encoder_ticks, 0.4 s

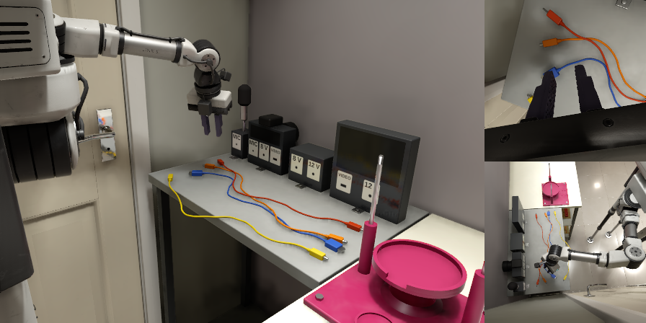R joints -63 109 98 96 -93 -70 -52, 818 166 139, 29 13 -95, 31 -95 -4, 25. Torso joints 685. Base. Camera 1 -508 443, 77 54 -35, 58 -82 2
1335,3292,3166,3138,993,1253,1456,25,685,0,0,2048

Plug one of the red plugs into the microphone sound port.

1449,3278,3254,3037,1071,1233,1132,25,685,0,0,2048
